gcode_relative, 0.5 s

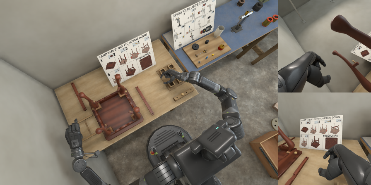R 532 -121 135, 10 70 -71, 99 -3 10, 20, tips 15 22 124, 15 71 125, 6 43 74, -10 40 66, -21 39 60. L 509 518 289, 88 -17 -45, -40 27 -88, 19, tips 15 -23 124, 15 -70 126, 6 -43 74, -10 -40 66, -22 -39 59. Base. Camera 239 257 1181, 27 -16 -95, -50 -87 0

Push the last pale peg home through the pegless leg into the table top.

T1 G91 G1 X-0.3 Y-0.1 Z0.2
T2 G91 G1 X-64.9 Y-47.9 Z70.1 A10.8 B-13.5 C-11.8 S18.8
